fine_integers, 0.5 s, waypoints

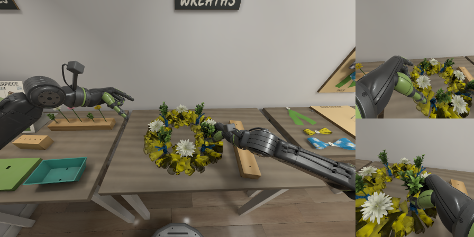R 450 -132 122, 14 56 -81, 99 -11 10, 0, tips 21 40 124, 19 55 124, 6 43 75, -10 40 66, -21 39 59. L 492 196 268, 6 -70 -71, -100 -9 0, 72, tips 15 12 123, 15 -105 124, 6 -43 75, -10 -40 66, -21 -39 59. Base. Camera 106 0 543, 75 0 -66, 0 -100 0
45036,-13173,12199,-19900,-18410,-7301,0,2129,3990,12366,1864,5507,12382,608,4312,7465,-1034,3982,6582,-2113,3920,5929,49185,19588,26761,18547,-16844,7613,7154,1511,1230,12299,1493,-10531,12368,631,-4317,7451,-991,-4022,6607,-2119,-3917,5940,0,0,0

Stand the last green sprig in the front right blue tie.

44995,-13198,10891,-19895,-18408,-7298,0,2143,4362,12252,1871,5213,12273,606,4318,7467,-1040,3991,6537,-2141,3929,5894,49177,19585,26765,18550,-16849,7611,7188,1500,1195,12310,1479,-10557,12419,634,-4316,7440,-994,-4024,6647,-2158,-3923,5946,9,-4,1
